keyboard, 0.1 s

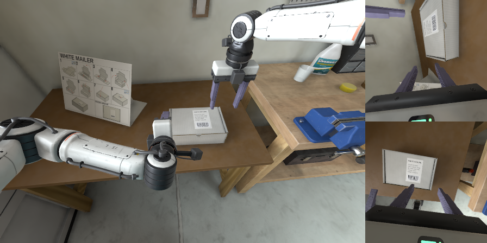R 159 372 411, 0 100 0, 100 0 7, 80. L -58 405 347, -5 47 88, 3 89 -46, 60. Base. Head 0 49. Camera 574, 0 75 66, 100 0 0

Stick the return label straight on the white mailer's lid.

esc
